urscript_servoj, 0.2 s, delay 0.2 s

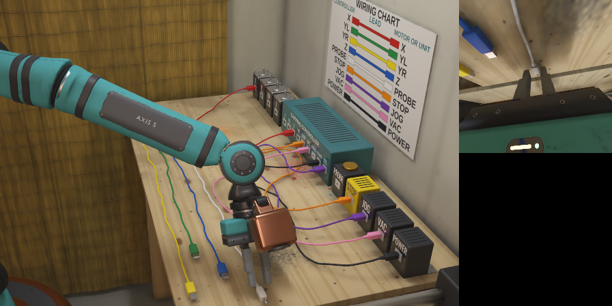R joints 20 10 101 -33 58 78, 712 -345 871, 7 -52 -85, 99 13 0, 20. Camera 518 -1137 1587, 15 87 -48, 99 -17 0
servoj([0.3474, 0.1694, 1.7660, -0.5758, 1.0106, 1.3541])
rq_move(209)

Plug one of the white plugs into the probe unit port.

servoj([0.3591, 0.1813, 1.7780, -0.5821, 0.9830, 1.3558])
